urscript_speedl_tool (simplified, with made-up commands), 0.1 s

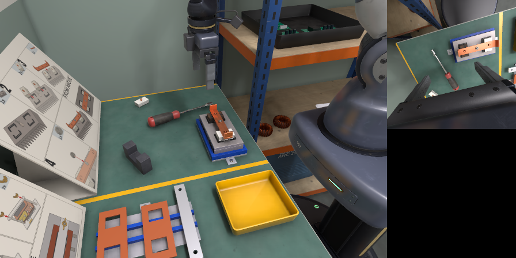R 15 311 609, 0 100 0, 28 0 -96, 110. Base. Camera 471, -2 64 77, 100 3 0

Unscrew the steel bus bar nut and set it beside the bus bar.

speedl(in_tool([0.030, 0.049, 0.011, 0.00, 0.00, 1.75]), a=5)
rq_move(93)
set_base([0.000, 0.000, 0.00])
